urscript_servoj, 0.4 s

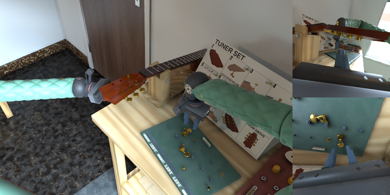R joints 114 36 -119 105 -75 72 74, 762 -132 876, -1 0 -100, 22 98 0, 31. L joints 76 62 -91 108 17 45 -118, 730 169 936, 6 -98 19, -100 -6 0, 0. Torso joints 518. Base. Camera 73 -296 1719, 62 33 -71, 46 -89 -1
servoj([1.9841, 0.6282, -2.0780, 1.8291, -1.3032, 1.2510, 1.2963]) # right
rq_move(183) # right
servoj([1.3331, 1.0819, -1.5947, 1.8772, 0.2966, 0.7932, -2.0531]) # left
rq_move(255) # left
set_torso([0.518])
set_base([0.000, 0.000, 0.0000])

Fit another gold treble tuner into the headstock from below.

servoj([1.9779, 0.6253, -2.0812, 1.8278, -1.3108, 1.2459, 1.3019]) # right
set_base([0.000, 0.000, 0.0002])
